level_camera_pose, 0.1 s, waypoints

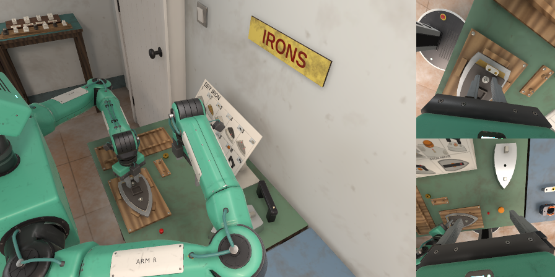R -33 672 609, 0 100 0, 52 0 -85, 110. L -255 897 737, 0 100 2, 65 -1 76, 26. Base. Camera 936, 3 67 74, 100 -4 0
R492668402500600500552500415110 L436724434500600502565499576026 B500500500

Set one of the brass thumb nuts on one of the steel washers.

L437720434500600501565499576026
